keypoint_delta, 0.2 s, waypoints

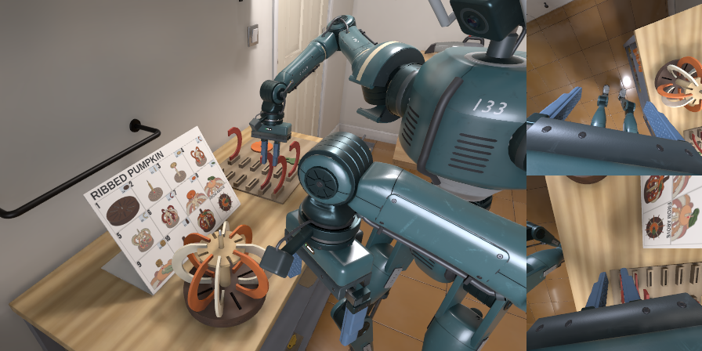R 15 530 904, -5 99 -15, -93 1 37, 24. L 72 392 298, 0 100 0, -49 0 87, 110. Base. Camera 719, 0 54 84, 100 1 0

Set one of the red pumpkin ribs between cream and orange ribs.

R525502555496500498499500503 L500500500 B500500500
